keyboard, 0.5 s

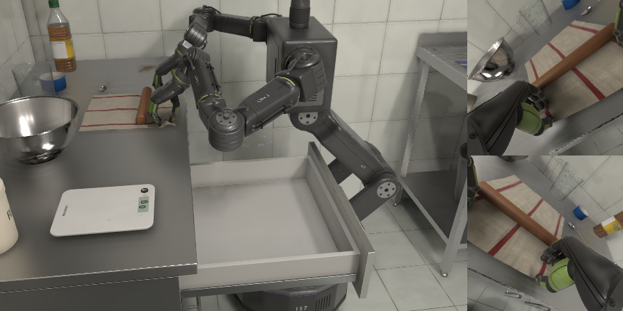R -234 647 1528, 0 100 0, -100 0 -8, 29, tips 15 25 125, 21 69 126, 4 69 125, -12 70 122, -27 72 109. L -218 648 1319, 0 100 -1, 100 0 9, 22, tips 15 -31 123, 21 -68 125, 4 -67 125, -12 -65 122, -28 -67 109. Base. Camera 1572, 0 51 86, 100 1 0

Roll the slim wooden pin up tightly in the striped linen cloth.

R> a3 x12 thumb -1 7 0 index -1 -7 0 middle 0 -5 0 ring 0 -8 0 little 0 -5 0 L> a3 s1 x19 thumb 1 -13 -4 index -1 8 -2 middle 0 5 -1 ring 0 3 0 little 0 2 0
